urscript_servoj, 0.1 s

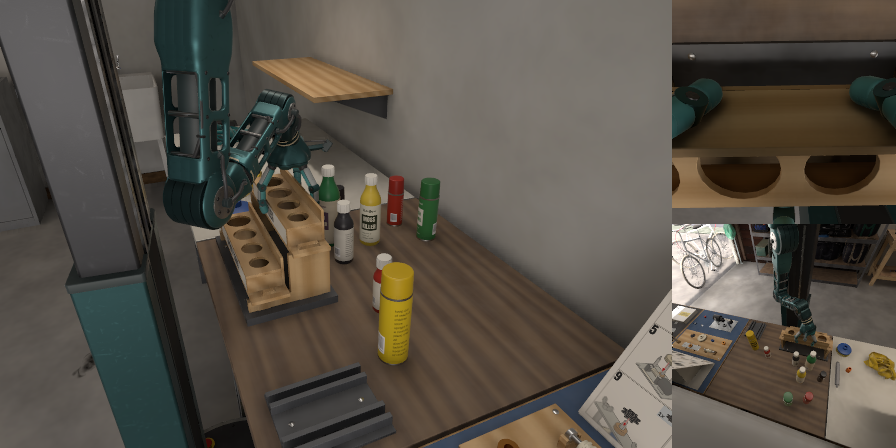R joints -51 -19 134 9 -76 166, 220 199 170, 1 0 -100, -40 -91 0, 103, tips 0 -55 153, 50 29 153, -57 33 155. Torso joints 841. Base. Camera 61 -741 619, 24 85 -47, 96 -28 -1
servoj([-0.8951, -0.3314, 2.3432, 0.1607, -1.3313, 2.8946])
rq_move(78)
set_thumb([0.000, -0.055, 0.153])
set_index([0.050, 0.029, 0.153])
set_middle([-0.057, 0.033, 0.155])
set_torso([0.841])
set_base([0.000, 0.000, 0.0000])

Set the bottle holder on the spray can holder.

servoj([-0.8998, -0.3334, 2.3452, 0.1573, -1.3302, 2.8982])
rq_move(77)
set_index([0.051, 0.029, 0.153])
set_middle([-0.058, 0.034, 0.155])
set_base([0.000, 0.000, 0.0004])
